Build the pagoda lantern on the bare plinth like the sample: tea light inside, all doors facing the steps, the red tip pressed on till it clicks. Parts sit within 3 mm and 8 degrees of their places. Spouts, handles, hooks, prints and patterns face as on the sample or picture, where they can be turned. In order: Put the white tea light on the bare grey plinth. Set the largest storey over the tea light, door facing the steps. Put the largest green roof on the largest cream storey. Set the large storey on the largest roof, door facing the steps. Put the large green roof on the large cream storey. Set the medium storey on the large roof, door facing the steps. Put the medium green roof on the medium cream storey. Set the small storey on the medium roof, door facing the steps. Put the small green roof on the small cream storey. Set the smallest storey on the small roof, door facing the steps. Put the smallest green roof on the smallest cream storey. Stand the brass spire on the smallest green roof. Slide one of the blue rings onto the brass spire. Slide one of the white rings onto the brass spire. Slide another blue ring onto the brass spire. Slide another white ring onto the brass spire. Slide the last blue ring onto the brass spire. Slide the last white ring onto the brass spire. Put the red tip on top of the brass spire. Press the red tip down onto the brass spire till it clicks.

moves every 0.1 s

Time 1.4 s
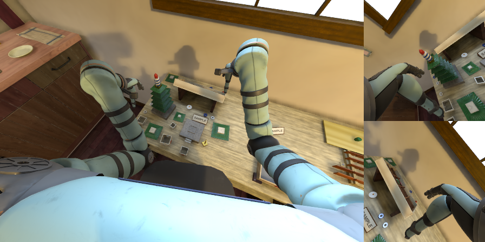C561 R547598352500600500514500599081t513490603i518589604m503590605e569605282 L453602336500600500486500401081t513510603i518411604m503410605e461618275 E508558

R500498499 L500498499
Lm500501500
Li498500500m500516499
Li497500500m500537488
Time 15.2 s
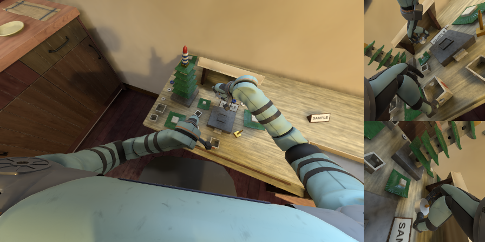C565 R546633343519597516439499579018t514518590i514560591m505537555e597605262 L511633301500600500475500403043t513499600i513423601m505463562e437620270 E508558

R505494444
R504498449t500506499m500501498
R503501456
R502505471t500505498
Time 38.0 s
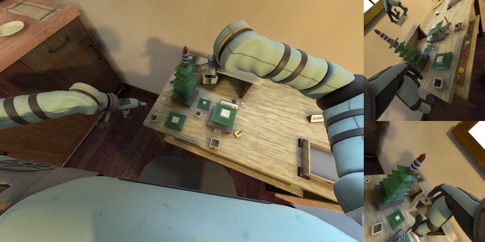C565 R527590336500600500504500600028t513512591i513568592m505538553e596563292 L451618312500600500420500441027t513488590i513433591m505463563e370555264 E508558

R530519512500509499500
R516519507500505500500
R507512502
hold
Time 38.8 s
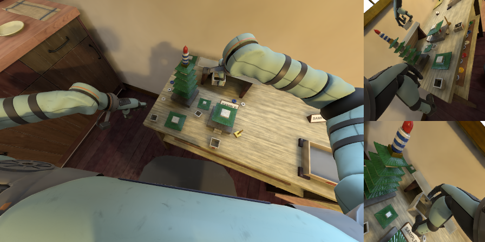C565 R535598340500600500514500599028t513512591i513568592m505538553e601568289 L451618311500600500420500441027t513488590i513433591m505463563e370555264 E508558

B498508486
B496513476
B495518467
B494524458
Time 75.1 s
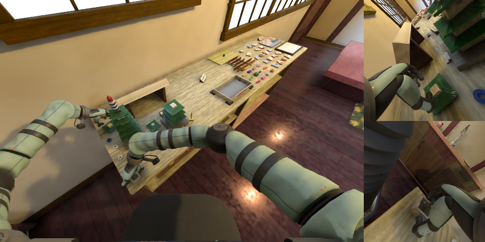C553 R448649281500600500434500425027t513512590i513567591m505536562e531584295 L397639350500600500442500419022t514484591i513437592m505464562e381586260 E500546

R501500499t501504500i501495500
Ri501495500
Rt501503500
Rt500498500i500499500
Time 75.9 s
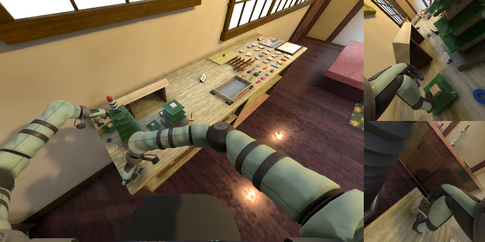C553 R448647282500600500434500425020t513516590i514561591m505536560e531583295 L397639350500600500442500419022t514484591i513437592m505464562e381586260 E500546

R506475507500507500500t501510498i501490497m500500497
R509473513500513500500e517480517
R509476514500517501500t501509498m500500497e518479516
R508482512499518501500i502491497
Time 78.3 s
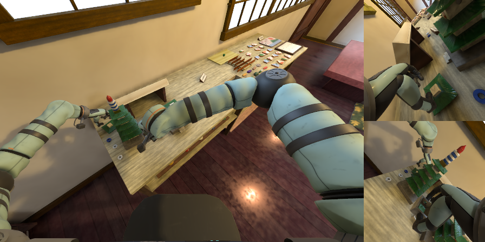C553 R466613314500600500428500569020t513516591i514561592m505537553e554550309 L397638350500600500442500419022t514484591i513437592m505464562e380586260 E500546

R509491513500518500500
R509491513501519500500
R509491513501519500500
R509492513500518500500
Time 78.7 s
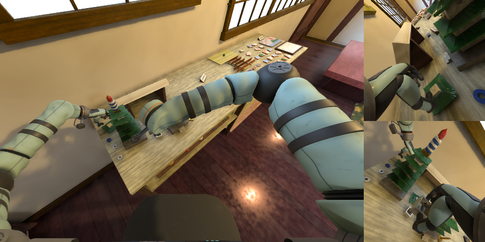C553 R469610320500600500450500587020t513516591i514561592m505537553e553546309 L397638350500600500442500419022t514484591i513437592m505464562e380586260 E500546

R508492514500518500500
R508493514500519500500
R509493514500519499500
R509493514501519499500
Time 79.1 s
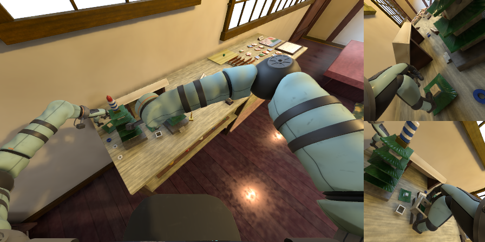C553 R473607328500600499480501598020t513516591i514561592m505537553e551542309 L397638350500600500442500419022t514484591i513437592m505464562e380586260 E500546

R509494514501519500500
R509494514500518500500
R510495514500518500500
R510495514501519500500
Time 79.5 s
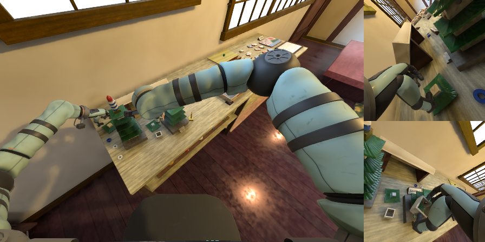C553 R476606334500600500505500600020t513516591i514561592m505537553e547539308 L397638350500600500442500419022t514484591i513437592m505464562e380586260 E500546

R509496514501519500500
R509496514500518500500
R509497514500518500500
R509497514500519500500
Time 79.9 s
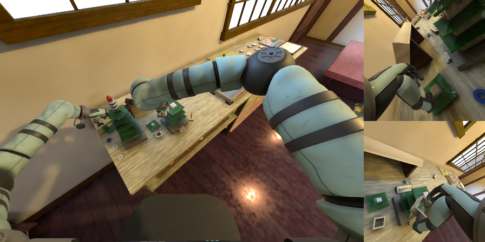C553 R480605341499600500533500594020t513516591i514561592m505537553e543537307 L397638350500600500442500419022t514484591i513437592m505464562e380586260 E500546

R510497515500519500500
R510497515501518500500
R510497515501518500500
R510498516500518500500
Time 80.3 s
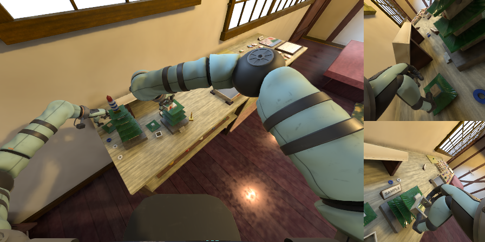C553 R484604349499600500561500579020t513516591i514561592m505537553e539537306 L397638350500600500442500419022t514484591i513437592m505464562e380586260 E500546

R512499519500517499500
R514501522500515500500
R511504517501510500500
R507507510
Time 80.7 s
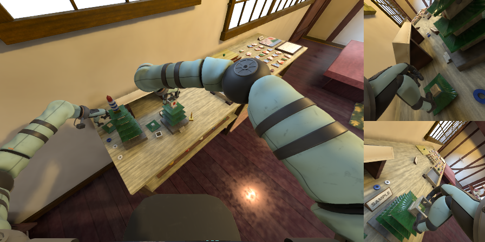C553 R488606357500600500575500566020t513516591i514561592m505537553e534541305 L397638350500600500442500419022t514484591i513437592m505464562e380586260 E500546

R504504504501501500500
hold
R501498498
hold
hold
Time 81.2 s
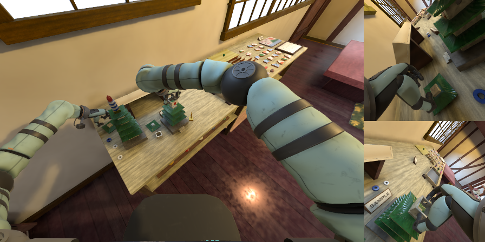C553 R489607358500600500575500566020t513516591i514561592m505537553e534543305 L397638350500600500442500419022t514484591i513437592m505464562e380586260 E500546

hold
R501500499
hold
R501500498
hold
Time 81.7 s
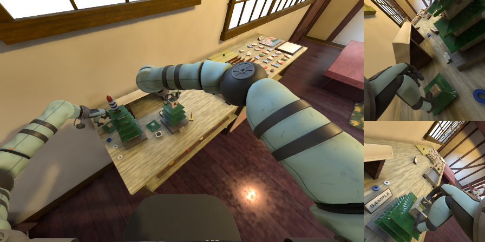C553 R489607358500600500575500566020t513516591i514561592m505537553e534543305 L397638350500600500442500419022t514484591i513437592m505464562e380586260 E500546

hold
hold
hold
R502500499500500501500 L501505499t500499500i500501500
R503502499501500502500 L500512499t500497499i501503499
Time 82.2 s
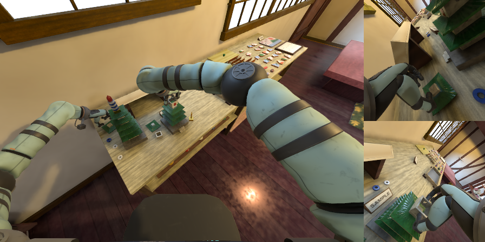C553 R489608358499600501575500566020t513516591i514561592m505537553e534543305 L396640350500600500442500419021t514484591i513437592m505464562e381587260 E500546

R503503499 L501515499t500498500i500502500
R502504499 L501516499t500498499i500503499
R501505498 L501512499t500499500i499500500
R501505498 L501507498i500499500
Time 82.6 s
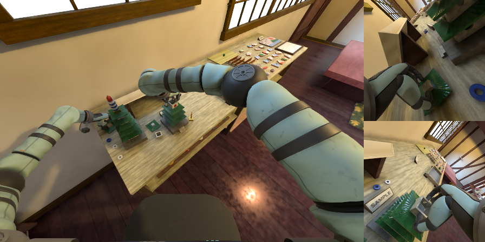C553 R489611358498600501575501566020t513516591i514561592m505537553e535545305 L397647350500600500442500419017t514482590i514439591m505464562e383590260 E500546

R502504498 L501502498t500501500i500499500
R502503498 Lt500501500
L501498499
R501499499
hold
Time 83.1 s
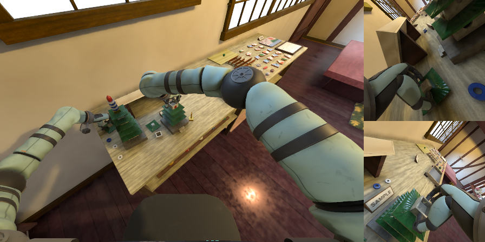C553 R489612358498600501575501566020t513516591i514561592m505537553e535546305 L396648350500600500442500419018t514482590i514439591m505464562e383591260 E500546

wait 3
Rt500502499i501497499 L501499499t501495500i501505500
Rt500501500i500499500
Rt500499500i500501500 L501499499
Rt500498500i500501500 L501499499i500505500
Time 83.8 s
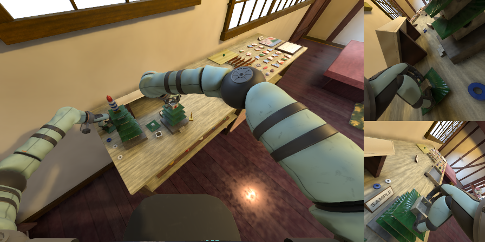C553 R489612358498600501575501566021t513516591i514562592m505537553e535546305 L396648350500600500442500419012t514478590i515443591m505464562e384591260 E500546

Rt500497500i500502500
Rt498497500i499503500 Lt500502500i499500500
Rt499495500i499504500 Lt499500499i500501499
Rt499498500m500499503 Lt500497498i501503498m500500498
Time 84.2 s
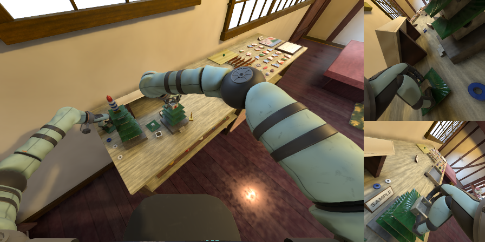C553 R489612358498600501575501566026t513513591i513565592m505537553e534546305 L396648350500600500442500419012t514479590i514445591m505464562e384591261 E500546

Rt501499500m500500505 Lt500495499i501505498m500500497
Rm500500505
R501493499m500500505 L501493499t501495499i501506498m500500497
R501485499m500500505 L501486499m500500497
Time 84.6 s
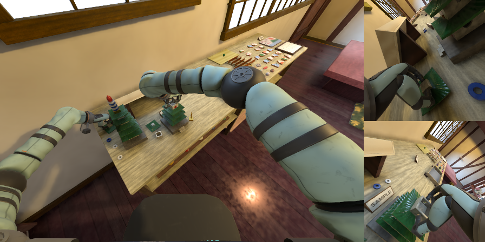C553 R489612358498600501575501566028t513511591i513567592m505537557e535545305 L396648350500600500442500419010t514477590i515446591m505464559e383591260 E500546

R509480495500497500500 L501474499500499500500i501506498
R522481490500492500500m500500503 L501461499500497500500t500494498i501507498m500500497
R532486486500486500500 L502451499500494500500
R536495484499483500500 L502447498500490500500
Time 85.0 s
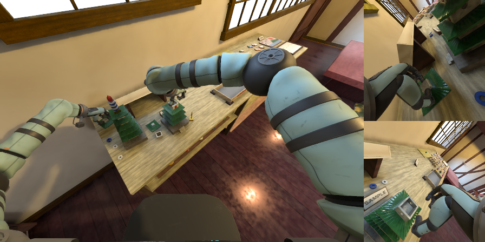C553 R497605355498600502567500574028t513511591i513567592m505537562e548537308 L397633350500600500446500416009t515477591i515446592m505464556e379583259 E500546

R535503481499482499500 L501445499500487500500m500500498
R532507478499481499500 L500445499500485500500
R528510475499481499500 L502446500500485500500
R524512471499482500500 L507447501500485500500
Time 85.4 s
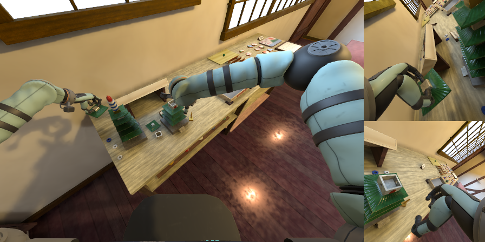C553 R510608346499600501543500590028t513511591i513567592m505537562e568535308 L397610350500600500465500406009t515477591i515446592m505464554e373569257 E500546

R520513469500482500500 L515450504500484500500m500499499
R516514468500481499500 L525455508500484499500
R513516468499482499500 L535463511500485499500
R511516468499482500500 L542473514500485500500
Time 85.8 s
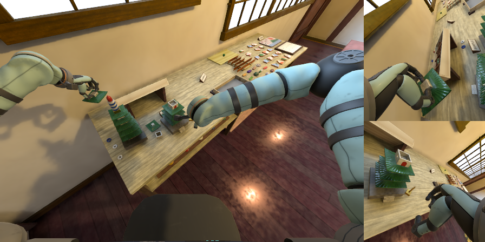C553 R517615333500600500516500599028t513511591i513567592m505537562e582539306 L406591354500600500488500401010t514477591i515446592m505463553e374560264 E500546

R509514469500485500500 L547482516500484500500
R507512473500490500500 L550488516500484500500
R504508481499495500500 L551492514501485500500
R502503490 L552494511501485499500
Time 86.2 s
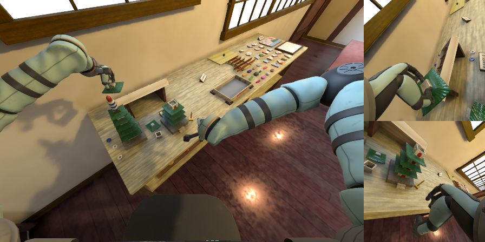C553 R520620322500600500500500600028t513511591i513567592m505537562e587544304 L427586361500600500512500401010t514477591i515446592m505463553e384559281 E500546

L552496507500485499500
L553497504500484500500
L554499500501484500500
L554500497501484500500
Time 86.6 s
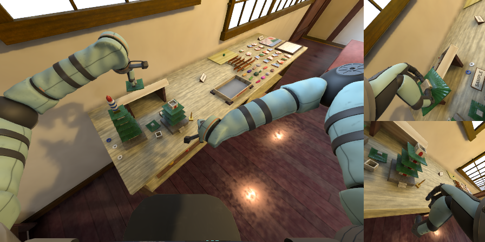C553 R520621321500600500500500600028t513511591i513567592m505537562e587544304 L450586363500600500535500406010t514477591i515446592m505463553e401557296 E500546

L553502493500485499500
L552503491500485499500e547495521
L551506490500485500500e549495518
L550511489500485500500e550495514
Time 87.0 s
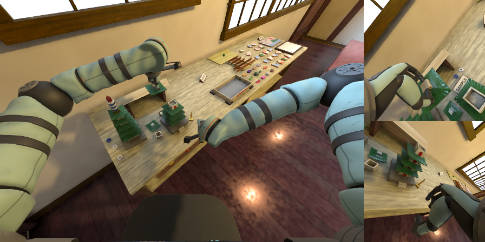C553 R520621321500600500500500600028t513511591i513567592m505537562e587544304 L473588361500600500555500417010t514477591i515446592m505463553e421554305 E500546

L543517490501488499500
L532523492501493499500
L519523495500496500500
L507517497
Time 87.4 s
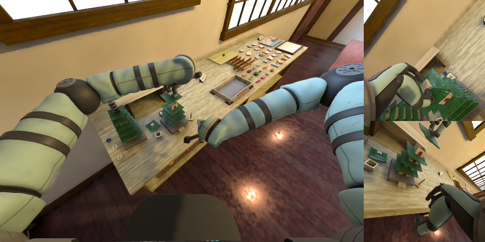C553 R520621321500600500500500600028t513511591i513567592m505537562e587544304 L487598358499600500566500425010t514477591i515446592m505463553e435556308 E500546

L501509498
hold
L499499498
hold
